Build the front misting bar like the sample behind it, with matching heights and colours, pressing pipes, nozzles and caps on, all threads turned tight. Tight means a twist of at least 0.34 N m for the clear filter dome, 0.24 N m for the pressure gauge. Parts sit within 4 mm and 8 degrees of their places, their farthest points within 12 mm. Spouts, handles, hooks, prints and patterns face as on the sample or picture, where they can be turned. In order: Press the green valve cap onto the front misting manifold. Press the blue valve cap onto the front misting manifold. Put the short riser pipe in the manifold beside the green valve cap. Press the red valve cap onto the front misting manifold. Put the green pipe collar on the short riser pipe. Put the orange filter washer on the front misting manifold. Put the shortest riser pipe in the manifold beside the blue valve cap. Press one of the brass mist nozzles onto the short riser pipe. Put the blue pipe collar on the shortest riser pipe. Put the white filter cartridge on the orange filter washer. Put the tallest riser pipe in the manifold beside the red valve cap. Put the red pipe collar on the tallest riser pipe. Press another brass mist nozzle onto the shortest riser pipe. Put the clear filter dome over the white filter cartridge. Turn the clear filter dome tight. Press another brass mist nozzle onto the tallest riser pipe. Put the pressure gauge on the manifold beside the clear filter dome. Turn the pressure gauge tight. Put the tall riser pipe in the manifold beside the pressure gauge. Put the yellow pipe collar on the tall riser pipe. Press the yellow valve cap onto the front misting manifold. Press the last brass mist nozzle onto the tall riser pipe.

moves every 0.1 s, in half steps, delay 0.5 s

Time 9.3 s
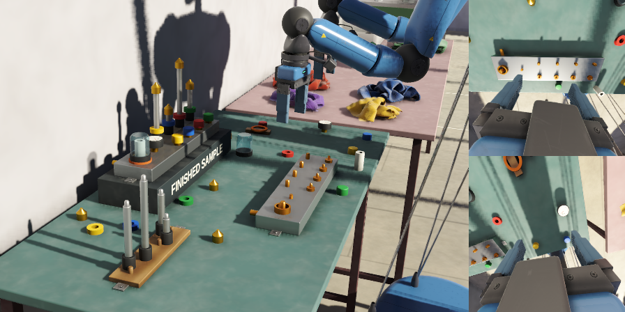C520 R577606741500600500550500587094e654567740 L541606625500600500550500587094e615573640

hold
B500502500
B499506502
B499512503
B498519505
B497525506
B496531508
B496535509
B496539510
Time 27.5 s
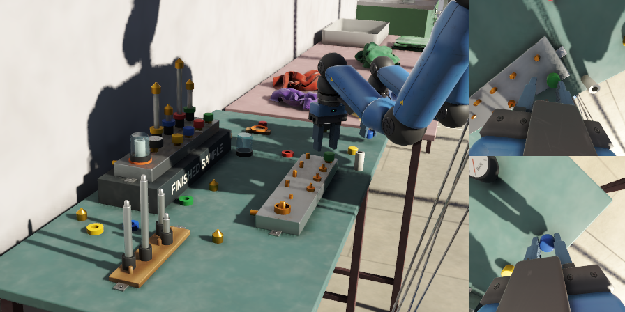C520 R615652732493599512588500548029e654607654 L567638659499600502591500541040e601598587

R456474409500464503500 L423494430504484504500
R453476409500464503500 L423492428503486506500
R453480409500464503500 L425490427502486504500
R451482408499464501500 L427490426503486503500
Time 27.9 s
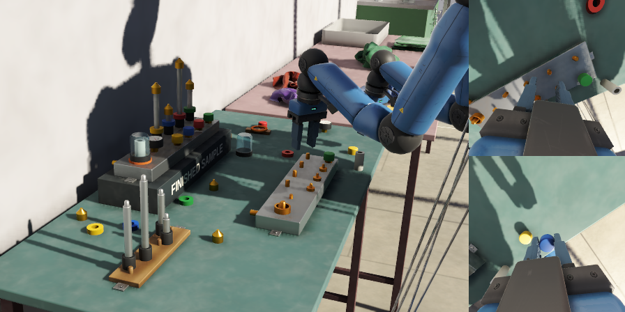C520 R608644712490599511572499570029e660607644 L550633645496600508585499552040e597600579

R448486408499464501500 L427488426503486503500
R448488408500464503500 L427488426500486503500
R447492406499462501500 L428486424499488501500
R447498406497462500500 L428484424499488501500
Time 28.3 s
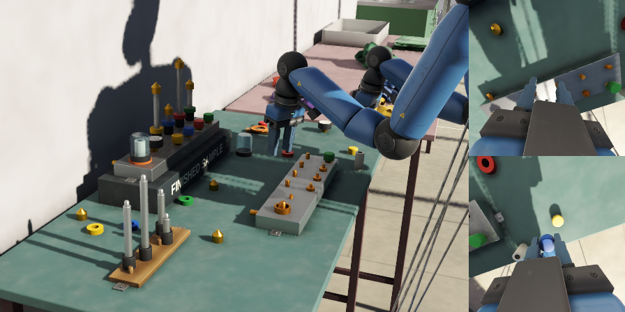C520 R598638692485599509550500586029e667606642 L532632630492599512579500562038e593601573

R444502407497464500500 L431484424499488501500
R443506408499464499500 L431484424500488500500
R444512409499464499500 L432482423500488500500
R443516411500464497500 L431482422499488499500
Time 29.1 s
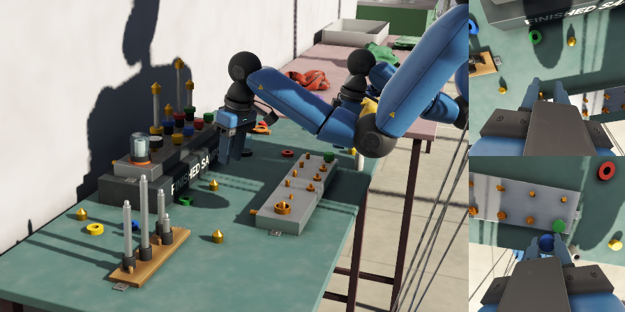C520 R575635652483598500497500600029e659607651 L500626597488599511565499576031e578596565

R486508479 L434504424499492499500
R497502494500498500500 L438514431
L452518449499498501500
L470516468499498501500
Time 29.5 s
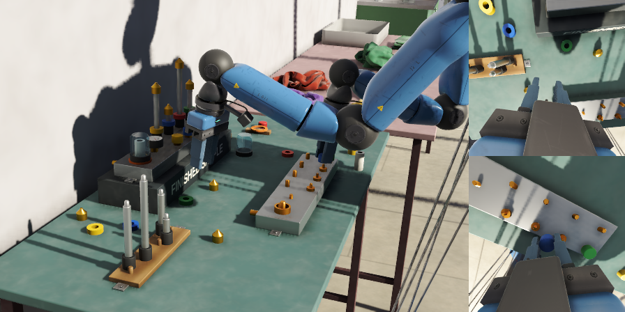C520 R563639633486599496470499595029e646607650 L485623580488599509558500582031e566590560

L486508485
hold
hold
L501500501
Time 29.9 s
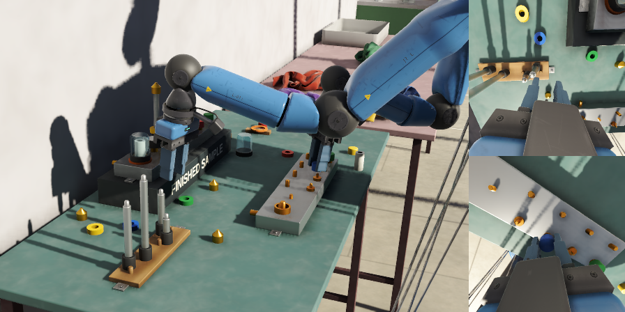C520 R560641628487599495463500593029e642606648 L470624563489599508554499584031e555581554

hold
hold
L499500501
hold
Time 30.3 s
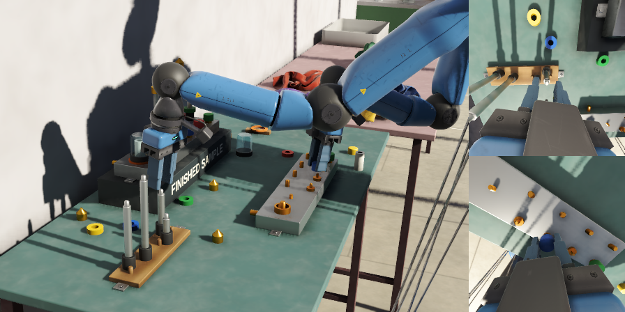C520 R559641628487599495463500593029e642606648 L465626559489599508553500585031e552578552

L500498503
hold
hold
hold
R501508499
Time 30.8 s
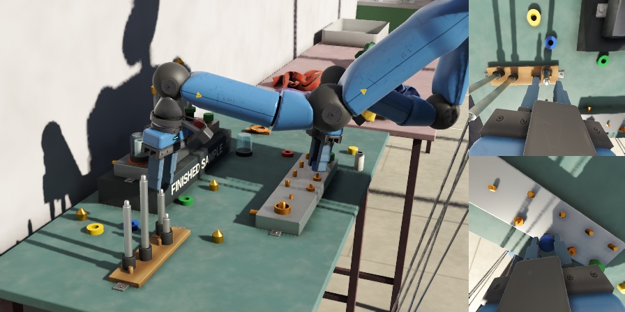C520 R559641628487599495463500593029e642606648 L465626559488599507553500585031e552579552

R503516500
R503516500
R500514500
R500516500
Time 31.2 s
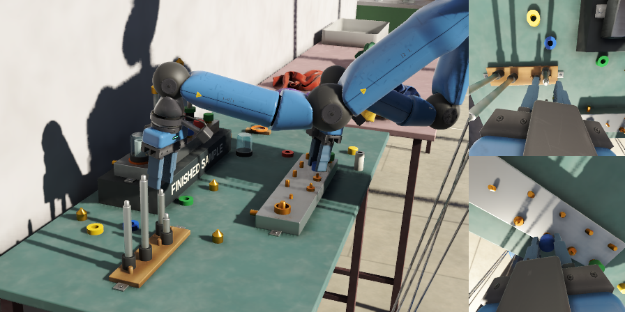C520 R559641628487599495463500593029e642606648 L465626559488599507553500585031e552578552

R500520500
R500522500
R500528500
R500534500
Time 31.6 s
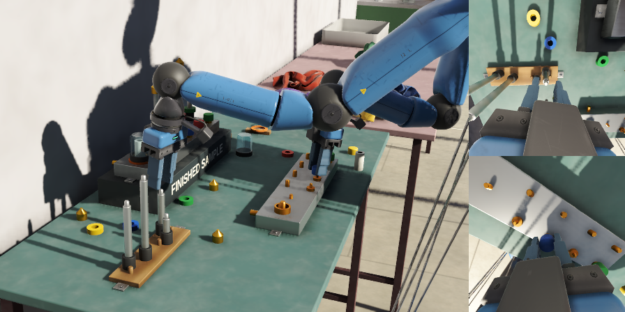C520 R560644628487599495463500593029e643606648 L465626559488599507553500585031e552578552

R500540500 L494506500
R500540500 L494524500
R500538500 L494544500
R500526500 L494566500
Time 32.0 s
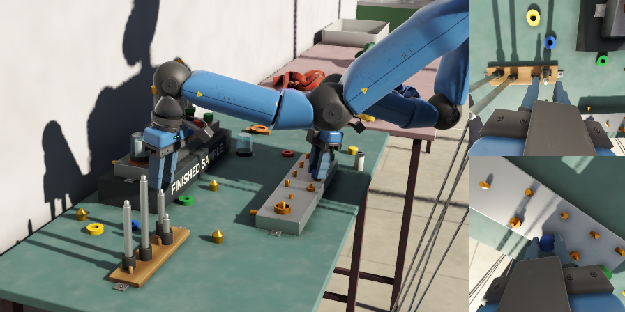C520 R560647628486599495463500593029e643606648 L466625559488599507553500585031e552578552

R500514500 L493574499
R500504500 L494560500
R500496500 L497538500
R500494500 L500516500
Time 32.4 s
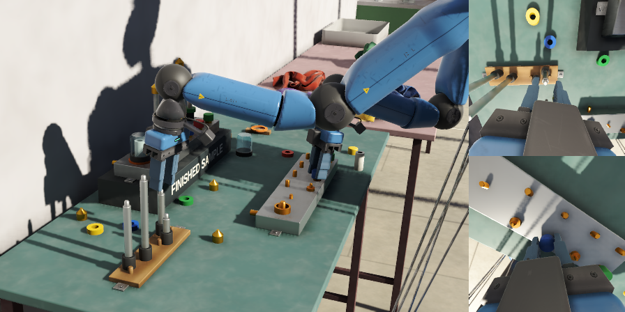C520 R560647628486599495463500593029e643606648 L466628559488599507553500585031e552578552

hold
hold
hold
R500496500
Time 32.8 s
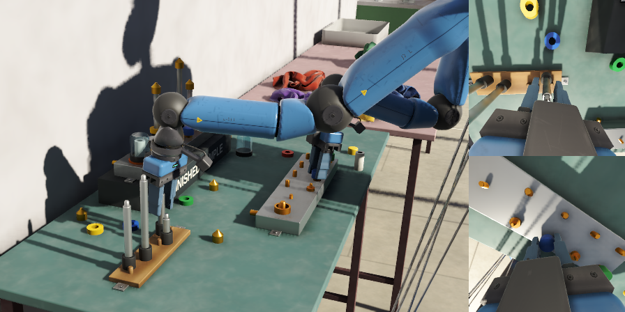C520 R560647628487599495463500593029e644607649 L465642559489599507553500585031e552579552

R500498500500498500511 L501500501500500500469
R500500500
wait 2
R500500500
hold
